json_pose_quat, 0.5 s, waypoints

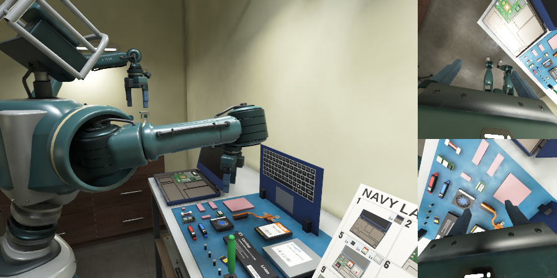R 513 -229 130, -1 5 -100, 95 31 0, 76. L 472 250 406, 0 0 -100, 0 -100 0, 110. Base. Camera -193 -703 490, 76 61 -21, 63 -78 -1
{"right": {"position": [0.513, -0.229, 0.130], "rotation": [0.020, -0.589, -0.808, -0.017], "gripper": 0.076}, "left": {"position": [0.472, 0.250, 0.406], "rotation": [0.000, 1.000, 0.001, 0.000], "gripper": 0.110}, "base": [0.000, 0.000, 0.000]}

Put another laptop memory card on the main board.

{"right": {"position": [0.504, -0.341, 0.131], "rotation": [0.027, -0.808, -0.587, -0.040]}}
